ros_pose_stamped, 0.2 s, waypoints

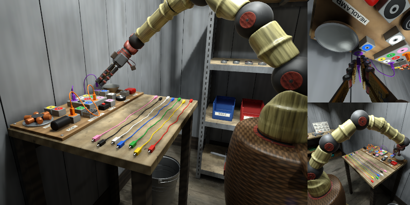R 855 -113 85, 53 46 -71, -64 76 1, 11. Base. Camera 191 737 310, 37 -87 -31, -92 -39 0
pose: {position: {x: 0.8545, y: -0.1126, z: 0.0847}, orientation: {x: -0.315, y: 0.869, z: 0.136, w: 0.356}}
gripper: {position: 0.0106}
base: {forward: 0.0000, left: 0.0000, turn_left: 0.000}

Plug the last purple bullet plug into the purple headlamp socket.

pose: {position: {x: 0.8529, y: -0.1117, z: 0.0767}, orientation: {x: -0.315, y: 0.869, z: 0.137, w: 0.356}}
gripper: {position: 0.0002}
base: {forward: -0.0001, left: 0.0000, turn_left: 0.000}
